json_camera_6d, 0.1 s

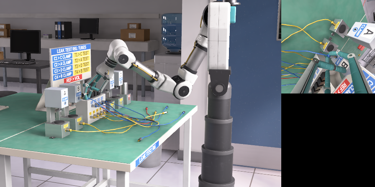R -254 22 2057, -53 78 34, -78 -60 18, 37, tips 0 53 154, 10 3 199, -11 4 199. Base. Camera 562, 0 -98 -18
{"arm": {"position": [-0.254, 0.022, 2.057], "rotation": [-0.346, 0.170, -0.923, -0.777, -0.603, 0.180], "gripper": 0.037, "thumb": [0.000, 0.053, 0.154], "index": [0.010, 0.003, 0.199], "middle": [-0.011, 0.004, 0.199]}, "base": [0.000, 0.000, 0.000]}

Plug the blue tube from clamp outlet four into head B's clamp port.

{"arm": {"position": [-0.260, 0.023, 2.059], "rotation": [-0.346, 0.168, -0.923, -0.777, -0.604, 0.181], "gripper": 0.023, "thumb": [0.000, 0.053, 0.154], "index": [0.003, 0.003, 0.197], "middle": [-0.005, 0.003, 0.197]}, "base": [0.000, 0.000, 0.000]}
